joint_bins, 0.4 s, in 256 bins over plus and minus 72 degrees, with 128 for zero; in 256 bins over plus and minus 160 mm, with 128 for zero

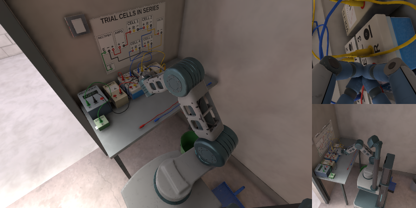R joints 93 -103 35 105 32 -14 -108, 640 -233 115, 79 -38 -49, -2 78 -63, 2, tips 0 -13 155, 8 0 154, 0 8 154, -13 0 156. Torso joints 528. Base. Head -34 50. Camera 4 120 695, 53 -36 -77, -56 -83 0

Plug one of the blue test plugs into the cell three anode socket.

122 138 121 123 117 154 118 0 128 131 125 125 128 122 128 125 123 131 128 122 128 128 128 128 128 128
